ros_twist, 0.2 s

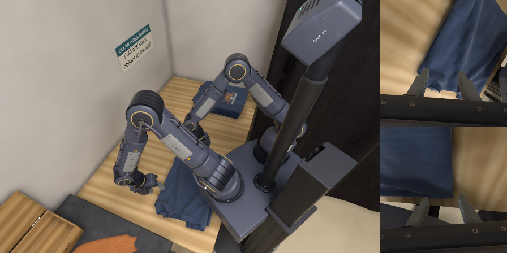R 255 90 101, -39 -13 -91, 60 -79 -15, 52. L 241 390 116, -9 -40 -91, -44 -81 40, 52. Base. Camera -207 459 980, 58 -35 -74, -56 -83 -5

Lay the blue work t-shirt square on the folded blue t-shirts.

right_twist: {linear: {x: -0.017, y: -0.014, z: -0.042}, angular: {x: -0.18, y: 0.16, z: 0.10}}
right_gripper: {position: 0.052}
left_twist: {linear: {x: 0.044, y: -0.050, z: 0.000}, angular: {x: 0.00, y: -0.09, z: -0.63}}
left_gripper: {position: 0.052}
cmd_vel: {linear: {x: 0.000, y: 0.000}, angular: {z: 0.00}}
